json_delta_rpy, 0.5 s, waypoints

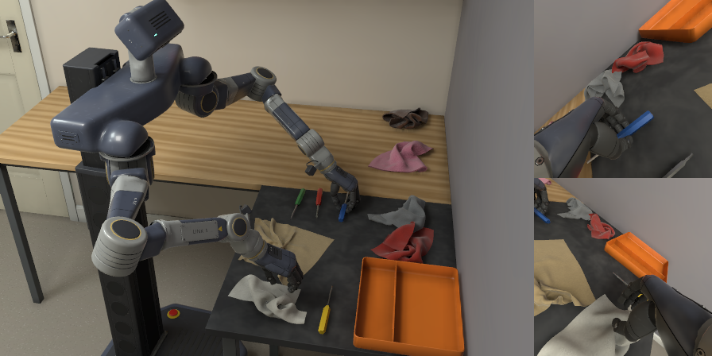R 447 -168 73, -1 14 -99, 97 26 3, 27, tips 15 26 124, 21 68 125, 4 68 125, -13 69 121, -27 71 109. L 529 274 16, 4 -4 -100, -100 3 -4, 13, tips 16 -33 124, 21 -61 126, 4 -60 126, -12 -56 122, -28 -56 110. Base. Camera 761 -1295 1129, -25 81 -54, 96 29 -1

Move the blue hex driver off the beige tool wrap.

{"right": {"position": {"x": 0.0, "y": -0.3, "z": -0.1}, "rotation": {"roll": -0.1, "pitch": 0.0, "yaw": -0.1}, "thumb": {"thumb_x": 0.1, "thumb_y": -0.3, "thumb_z": -0.1}, "middle": {"middle_x": 0.0, "middle_y": -0.8, "middle_z": 0.0}, "ring": {"ring_x": 0.0, "ring_y": -0.1, "ring_z": 0.0}, "little": {"little_x": 0.0, "little_y": -0.2, "little_z": 0.0}}, "left": {"position": {"x": 0.1, "y": 0.0, "z": 0.2}, "rotation": {"roll": 0.1, "pitch": -0.1, "yaw": -0.9}, "grip": 0.27, "thumb": {"thumb_x": -0.8, "thumb_y": 7.4, "thumb_z": 0.4}, "index": {"index_x": 0.0, "index_y": -6.9, "index_z": 0.2}, "middle": {"middle_x": 0.0, "middle_y": -7.6, "middle_z": 0.2}, "ring": {"ring_x": 0.0, "ring_y": -10.6, "ring_z": 0.0}, "little": {"little_x": 0.1, "little_y": -8.7, "little_z": 0.0}}, "base": {"forward": -0.3, "left": 0.0, "turn_left": 0.0}}
